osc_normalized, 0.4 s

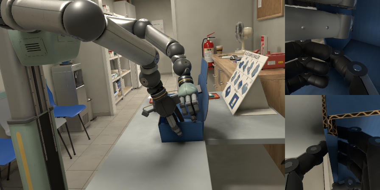R 568 -120 46, 37 10 -92, -4 99 9, 5, tips 0 -13 144, 23 10 144, 0 10 146, -23 10 145. L 628 -107 81, 14 -59 -79, 19 80 -56, 0, tips 0 -13 138, 23 -11 108, 0 -11 108, -23 -11 109. Base. Camera 604 -986 393, -18 96 -22, 98 16 -10

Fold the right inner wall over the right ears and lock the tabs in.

[0.000, 0.002, 0.000, 0.000, 0.000, 0.000, 1.00, 0.000, -0.007, 0.004, 0.000, 0.000, 0.000, 0.000, 0.000, 0.000, 0.000, 0.000, 0.000, 0.003, 0.011, -0.026, 0.000, 0.000, 0.000, 0.96, 0.000, 0.054, 0.014, 0.000, 0.000, 0.000, 0.000, 0.000, 0.000, 0.000, 0.000, 0.000, 0.000, 0.000, 0.000]
